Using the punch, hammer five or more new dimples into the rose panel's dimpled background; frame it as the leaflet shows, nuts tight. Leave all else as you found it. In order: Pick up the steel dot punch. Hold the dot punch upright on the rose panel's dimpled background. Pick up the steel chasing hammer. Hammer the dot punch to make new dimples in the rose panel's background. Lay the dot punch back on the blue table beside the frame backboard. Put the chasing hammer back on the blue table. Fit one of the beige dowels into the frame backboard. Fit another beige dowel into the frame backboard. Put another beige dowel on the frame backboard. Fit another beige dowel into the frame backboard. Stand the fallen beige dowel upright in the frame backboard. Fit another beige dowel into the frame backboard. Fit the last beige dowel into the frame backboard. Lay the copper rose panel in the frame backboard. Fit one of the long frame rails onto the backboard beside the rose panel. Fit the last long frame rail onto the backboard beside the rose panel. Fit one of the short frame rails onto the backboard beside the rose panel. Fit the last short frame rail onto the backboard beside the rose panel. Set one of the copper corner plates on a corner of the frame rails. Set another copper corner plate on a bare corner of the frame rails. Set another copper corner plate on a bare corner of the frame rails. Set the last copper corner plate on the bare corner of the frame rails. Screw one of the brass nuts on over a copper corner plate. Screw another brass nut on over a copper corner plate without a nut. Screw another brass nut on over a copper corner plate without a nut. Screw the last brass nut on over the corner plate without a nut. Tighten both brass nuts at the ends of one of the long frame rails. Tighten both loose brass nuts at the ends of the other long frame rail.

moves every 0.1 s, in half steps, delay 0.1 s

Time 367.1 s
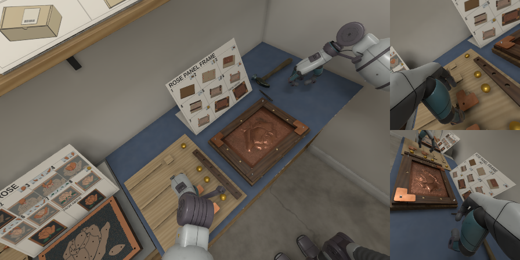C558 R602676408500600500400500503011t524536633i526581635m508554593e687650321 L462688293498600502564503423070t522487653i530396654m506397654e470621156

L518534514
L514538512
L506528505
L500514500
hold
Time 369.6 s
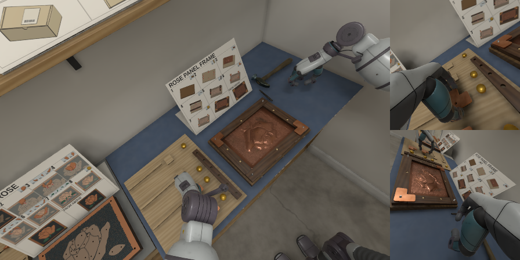C558 R602676408500600500400500503011t524536633i526581635m508554593e687650321 L464689296498600503564503423055t521481653i530406654m505406654e471624159

L500500500
hold
L500494500
L502466503
L508436514
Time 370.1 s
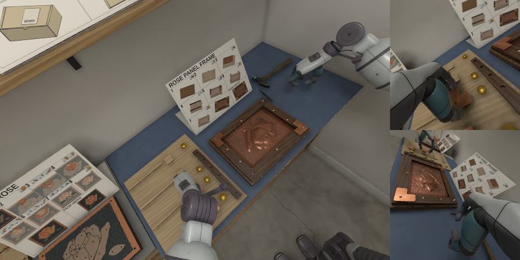C558 R601676408500600500400500503011t524536633i526581635m508554593e687650321 L465686296498600502564503423055t521481653i530406654m505406654e470623159

L524426539
L542436561499502498500e495524568
L564450570e503538582
L580462568500502500500
L595480555500502500500
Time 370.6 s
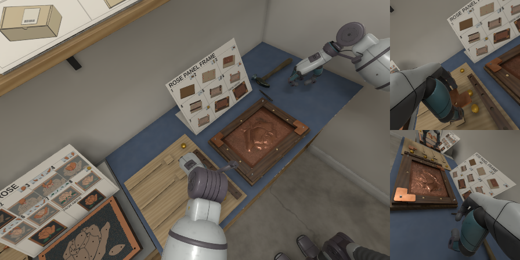C558 R601676409500600500400500503011t524536633i526581635m508554593e687650321 L478671310498600502563503422055t521481653i530406654m505406654e470630176

L604492538500502500500
L610506519500502500500
L612514505e535544534
L610524494500502500500
L607530486
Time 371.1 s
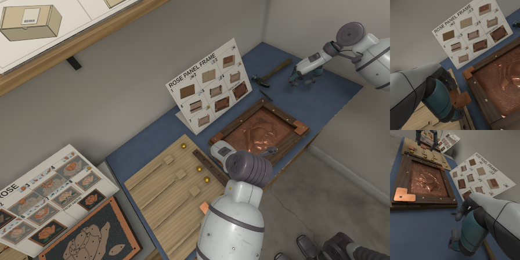C558 R602676408500600500400500503011t524536633i526581635m508554593e687650321 L507672315498600503562503421055t521481653i530406654m505406654e480643188

L599540480500502497500
L585544480
L557546486500502500500
L528542494e515514494
L508526497
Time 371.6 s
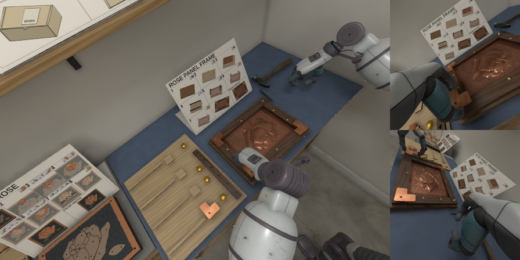C558 R602676408500600500400500503011t524536633i526581635m508554593e687650321 L526684311498600503561504421055t521481653i530406654m505406654e489652187

hold
L498500501
hold
hold
L500504500
L500510500499500498500
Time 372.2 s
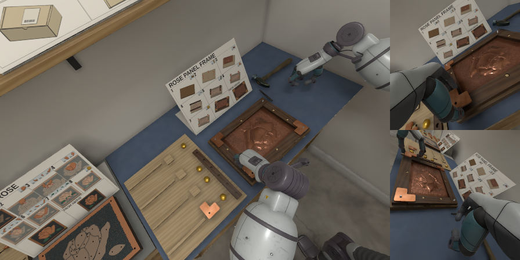C558 R602676408500600500400500503011t524536633i526581635m508554593e687650321 L526685311499600503561503421055t521481653i530406654m505406654e490652187

L502516499
L500514500
L500510500
hold
hold
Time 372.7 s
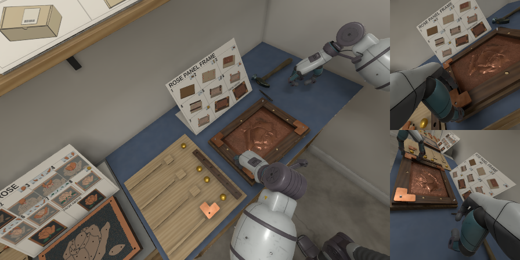C558 R602676408500600500400500503011t524536633i526581635m508554593e687650321 L526688311499600503561502421055t521481653i530406654m505406654e490653186

Lt500486498i499509499m501505499
Lt500495500i500503500m500502500
Lt500501500i500499500m500499500
hold
Li500499500m500499500
Lt501500500i500499500m500499500
Lt500502500i500497500m500497500
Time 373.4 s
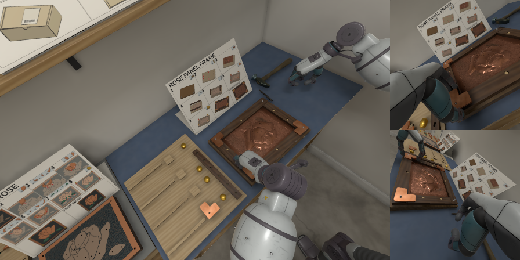C558 R602676408500600500400500503011t524536633i526581635m508554593e687650321 L526688311499600503561503421059t521483653i530404655m506404654e490653186

Lt500505500i500493500m500493500
Lt500504500i500492500m500493500
Lt500502500i500496500m500494500
L500496500
L500476500t500499500i500501500
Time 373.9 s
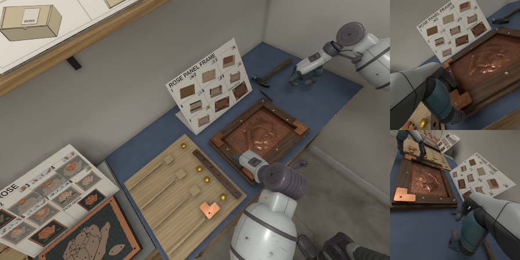C558 R602676408500600500400500503011t524536633i526581635m508554593e687650321 L526688311499600503561502421070t521487653i530397655m506396654e490653186

L498456501498502501500t500501500i500499500
L488452504491512504500i500499500m500501500
L479458508480526507500t500501500e456462542
L470470510471538511500
L465480510465546513500
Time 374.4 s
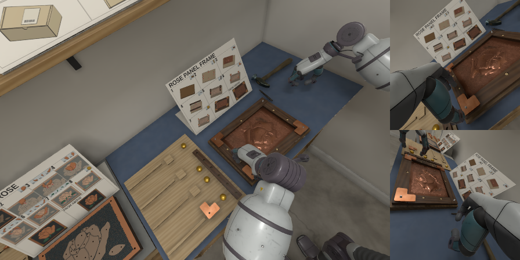C558 R602676408500600500400500503011t524536633i526581635m508554593e687650321 L522677312493599491546495411071t521488653i530397655m506397654e482646195

L463484510462548513500
L463484507463550510500
L464484504463550507500
L465486503465552506500
L467488502466552505500
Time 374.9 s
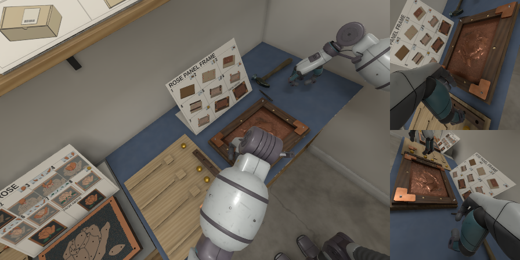C558 R602676408500600500400500503011t524536633i526581635m508554593e687650321 L511673312473590465503465406071t521488653i530396655m506397654e472633208

L469492498468552504500
L469492495468552501500
L470492492467554499500
L470494490468554496500
L471496487470554492500
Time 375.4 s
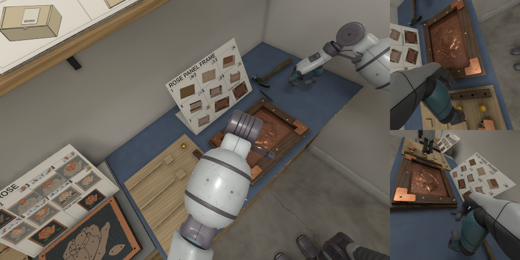C558 R602676408500600500400500503011t524536633i526581635m508554593e687650321 L502670310452577459461439431071t521488653i530396655m506397654e467624217

L472498486471554491500
L473498483472554488500
L473498480472554486500
L472500476474552482500
L473502473476552481500e484472499
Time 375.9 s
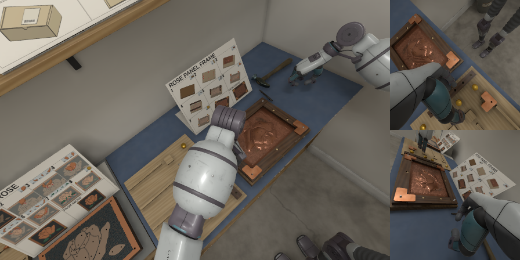C558 R602676408500600500400500503011t524536633i526581635m508554593e687650321 L494670305442575468428434477071t521488653i530396655m506397654e464617219

L474504472476554478500e477454499
L475502469479552475500e477458492
L474504467483550470500e484476482
L477510462484550465500e487486475
L476508461487548465500e481466477
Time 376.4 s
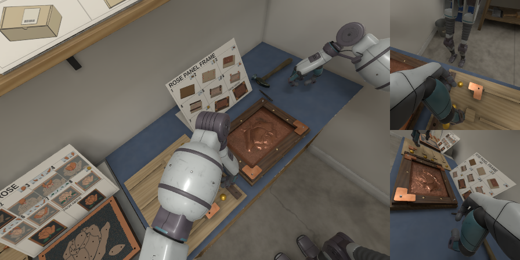C558 R602676408500600500400500503011t524536633i526581635m508554593e687650321 L488672297450585482415455528071t521488653i530396655m506397654e459609215

L477510458490546463500e482466471
L478514457492546459500e488482464
L480518453497544455500
L479518451501542454500
L482526451504540455500
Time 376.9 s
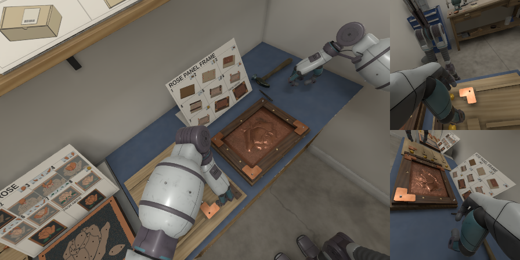C558 R602676408500600500400500503011t524536633i526581635m508554593e687650321 L484676285481598494425489565071t521488653i530396655m506397654e455604204

L485534459505536456500
L490550473503524473500
L497558485
L501540494500502500500
hold
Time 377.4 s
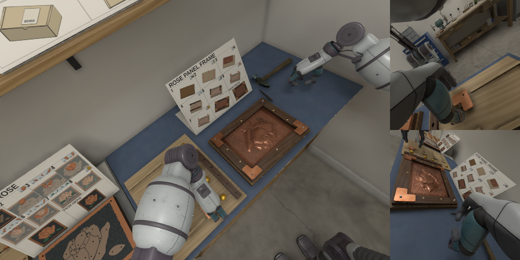C558 R602676408500600500400500503011t524536633i526581635m508554593e687650321 L482688279501600498437502578071t521488653i530396655m506397654e456607199

hold
hold
hold
hold
L490518493
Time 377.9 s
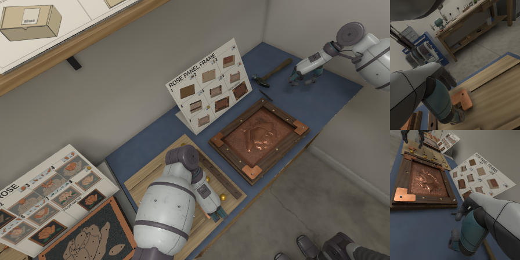C558 R602676408500600500400500503011t524536633i526581635m508554593e687650321 L482688279501600498437502578071t521488653i530396655m506397654e456607198

L485536486500498500500
L489538488
L495528496
L500516500
hold
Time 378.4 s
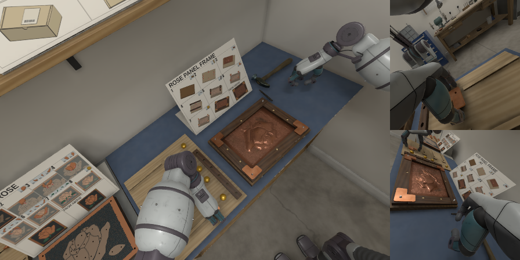C558 R601676408500600500400500503011t524536633i526581635m508554593e687650321 L480695277501600498436502577071t522488653i530396655m506397654e457610197

hold
Lt500498500i500502500m500501500
Lt500494500i500505500m500505500
Lt500491500i500509500m500508500
L500502500t500499500i500501500m500501500
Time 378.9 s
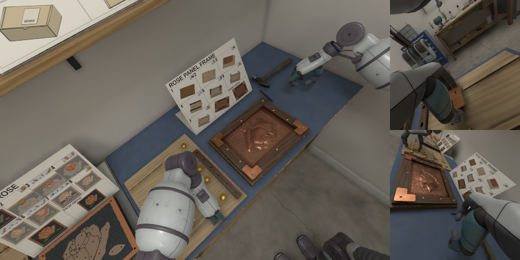C558 R602676408500600500400500503011t524536633i526581635m508554593e687650321 L480695277500600499436501577064t522486653i530401655m506401654e457610197

Lt500494500i500502500m500501500
Lt500488499i500506499m500502499
Lt501481498i500512499m500506499
Lt501482498i500511499m500506500
Lt501482498i500511499m500506500
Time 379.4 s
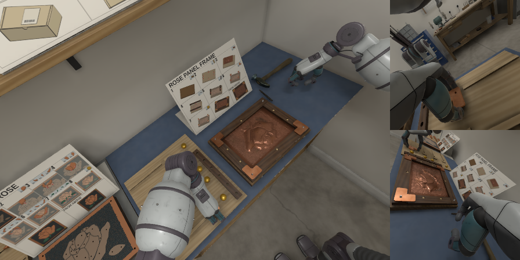C558 R602676408500600500400500503011t524536633i526581635m508554593e687650321 L480695277500600499436501577055t522480653i530405655m506404654e457610197

Li499512498m500506499
Lt501482497
Lm500506499
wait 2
L500494500
L500486500
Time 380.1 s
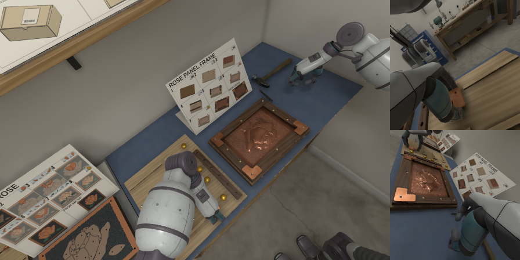C558 R602676408500600500400500503011t524536633i526581635m508554593e687650321 L480695277501600499436501577055t521480653i529405654m505404654e457609197

L500474500e492484499
L500468500
L500478500
hold
L499500498
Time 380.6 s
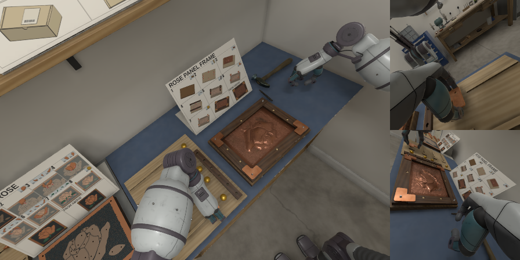C558 R602676408500600500400500503011t524536633i526581635m508554593e687650321 L480689277501600498436502577055t521480653i529405654m505404654e456607197

hold
L501494502
L506466508
L513438521500494500500
L526442543500472500500
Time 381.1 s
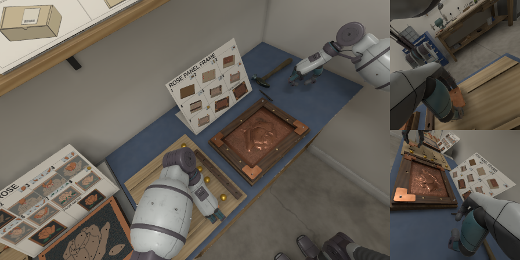C558 R601676408500600500400500503011t524536633i526581635m508554593e687650321 L481684278501600499436502577055t521480653i529405654m505404654e455605197

L540464562500448500500
L550480575499438498500
L554486584502436499500e507514527
L557490587502436499500e508512524
L557490587502436499500
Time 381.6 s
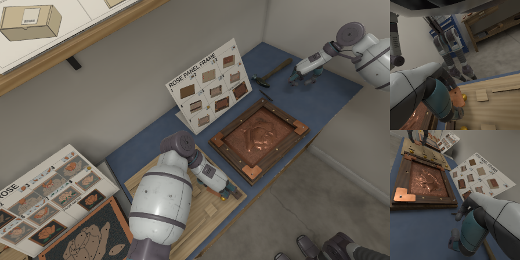C558 R601676408500600500400500503011t524536633i526581635m508554593e687650321 L493676297501600499407501537055t521480653i529405654m505404654e457608205

L555492586503436500500
L557494585503436500500
L557494587504436499500
L557496587504436499500
L557498587504436499500e511516522
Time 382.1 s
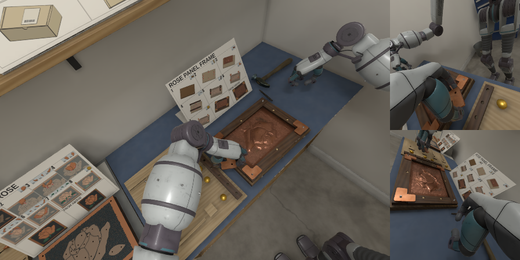C558 R602676408500600500400500503011t524536633i526581635m508554593e687650321 L508674320500600500402500478055t521480653i529405654m505404654e460614211

L558498586504436499500
L558498586506436501500
L558500586506436501500
L558502586503436500500
L559504588503436500500
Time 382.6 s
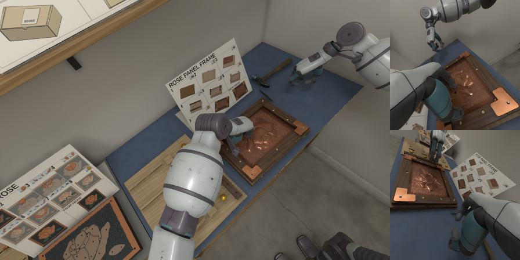C558 R602676408500600500400500503011t524536633i526581635m508554593e687650321 L523673343500600501431500427055t521480653i529405654m505404654e466619222

L559504591506436501500
L559506588504436502500
L558506586504436502500
L559506588505436504500
L559510588504436505500
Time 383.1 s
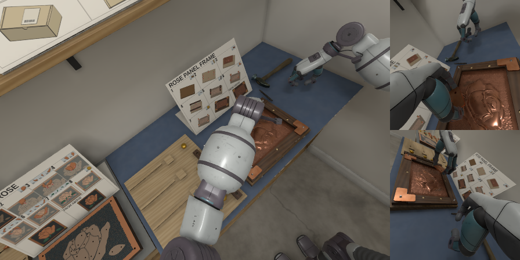C558 R602676408500600500400500503011t524536633i526581635m508554593e687650321 L538675367499600501484501401055t521480653i529405654m505404654e483631242

L559512588502436503500
L559512588502434503500e612528596
L558512586502436503500e618516597
L555516581504436505500e622508592
L548524569504442505500
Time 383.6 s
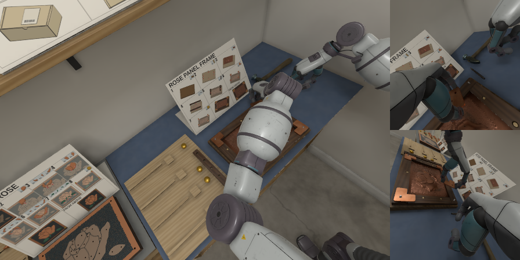C558 R602676408500600500400500503011t524536633i526581635m508554593e687650321 L553678390498600500543501410055t521480653i529405654m505404654e513638267

L534534547502464503500
L518538524
L504528509502498503500
hold
L500500500
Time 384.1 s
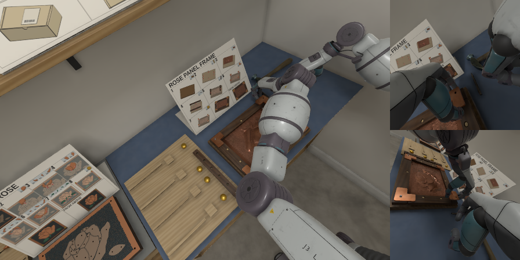C558 R601676408500600500400500503011t524536633i526581635m508554593e687650321 L559685399497600501562503421055t521480653i529405654m505404654e525639274

hold
Lt500482497i501512498m501507498
hold
L500502500
L500506500
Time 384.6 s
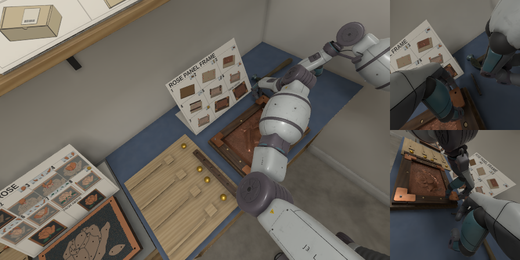C558 R602676408500600500400500503011t524536633i526581635m508554593e687650321 L559685399496600501562503421055t521480653i531406654m506405654e525639274

L502512499500498500500
L503516500
L501514502
L500506500
Lt502481498i499510499
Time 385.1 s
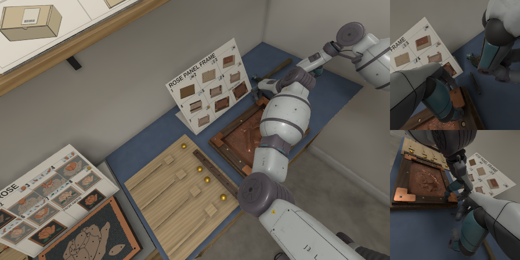C558 R602676408500600500400500503011t524536633i526581635m508554593e687650321 L559688400496600501562503422055t520481653i531406654m506405654e526640274

hold
hold
Lt501491499i500506499m500503499
Lt500501500i501500500m500501500
Lm500499500
Lt500501500i500500499
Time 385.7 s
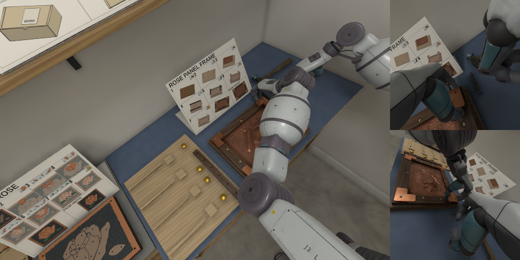C558 R602676408500600500400500503011t524536633i526581635m508554593e687650321 L559688399497600501563503422057t521481653i531404655m506403654e526640274

Lt500501500i500499500m500499500
Lt500502500
Lt500506500i500495500m500496500
Lt500507500i499495500m500494500
Lt500507500m500495500
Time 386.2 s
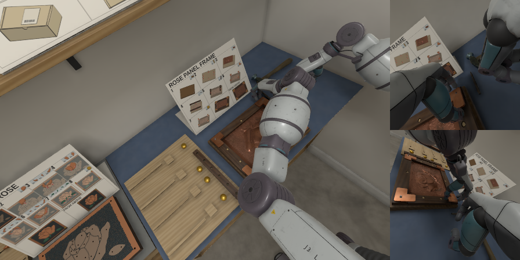C558 R602676408500600500400500503011t524536633i526581635m508554593e687650321 L559688399496600501563503422064t521484653i531400654m506399654e526640274

Lt500506500m500499500
Lt501505500
hold
L502492499
L502470499t501502500
L500462500t500498500e489484508
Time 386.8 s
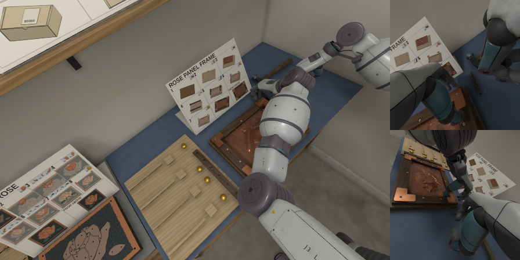C558 R602676408500600500400500503011t524536633i526581635m508554593e687650321 L559687399496600501562503422071t522490653i530398655m506398654e526639274

L498478501t500497500e493486508
L500496500
hold
hold
Li500498500m500501500
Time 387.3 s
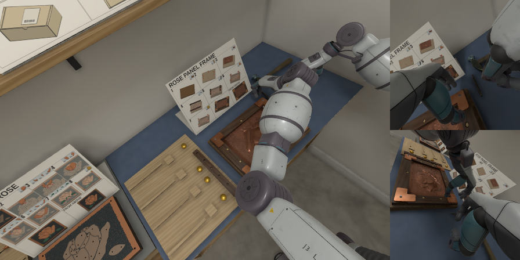C558 R602676408500600500400500503011t524536633i526581635m508554593e687650321 L559682399496600501562503422069t522487653i530398655m506398654e525638275

Lt499506501i498492501m500512497
Lt499515501i495485501m501536476
Lt500520500i493478499m502543453
Lt500520498i494481497m502531447
hold
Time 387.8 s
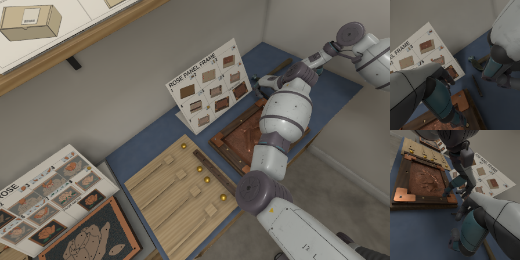C558 R602676408500600500400500503011t524536633i526581635m508554593e687650321 L559682399496600501562503422076t521505654i524377655m507440618e525638275

hold
Lm500501495
hold
hold
hold
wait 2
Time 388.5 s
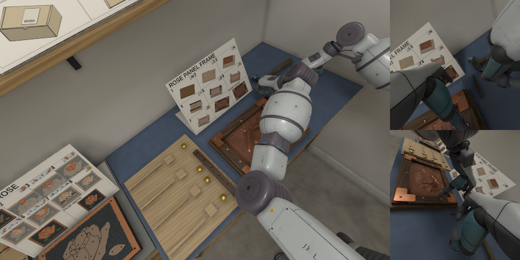C558 R602676408500600500400500503011t524536633i526581635m508554593e687650321 L559682399496600501562503422084t521514652i522372653m508446593e525638275

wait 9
L473474487500498500500t500493501i499504501
L444450471500494500500t500489501i499507501
L417446457500488500500t500487501i500509501
L403460445499486498500t500489500i500508499e431500456
L398468438500486500500t500489500i500505498e427500447
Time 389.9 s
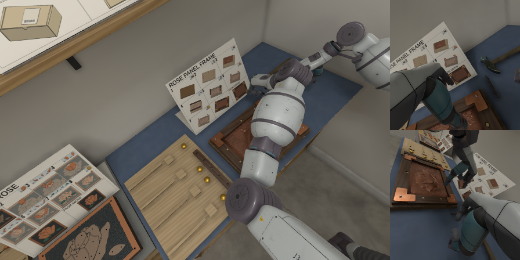C558 R602676408500600500400500503011t524536633i526581635m508554593e687650321 L543672391496600502568504427064t521499653i521385657m508446593e513638267

L400470434500484500500t500489500i500503498e430502442
L402476428498484501500t500490498i500504499e435504438
L405484421498484501500t501490491i500507500e438506432
L410488417500484500500t502489484i500510496e441506426
L412490413500484500500t503491483i501510490e445504421
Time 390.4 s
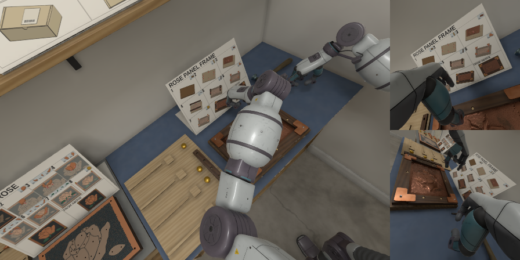C558 R602676408500600500400500503011t524536633i526581635m508554593e687650321 L518666371496600503578505437040t523481645i521396654m508446593e495639249

L417498407497486500500t501494488i502510485e449504416
L422502403498486501500t501493495i503509485e452504411
L427508400498484501500i502509491e456504406
L430514398500484500500t500497500i501503496e459502404
L436518396500486500500t500501500i501502499e463500398
